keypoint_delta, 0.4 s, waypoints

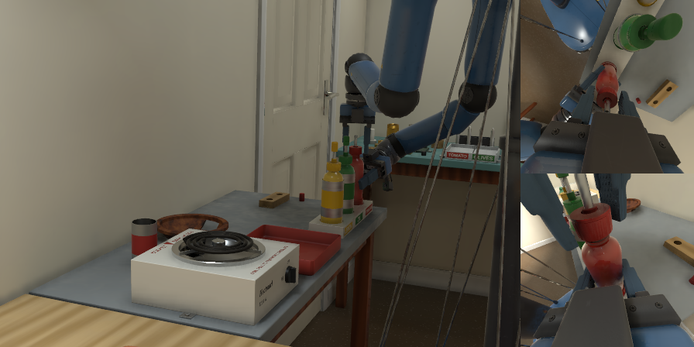R 269 431 1968, -64 35 -69, -74 0 68, 50. L 271 339 1969, 0 100 0, -99 0 12, 46. Base. Camera 521, 0 21 98, 100 -2 0

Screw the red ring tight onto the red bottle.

R500500500493500507507501494 L500500500519500498481500503 B500500500
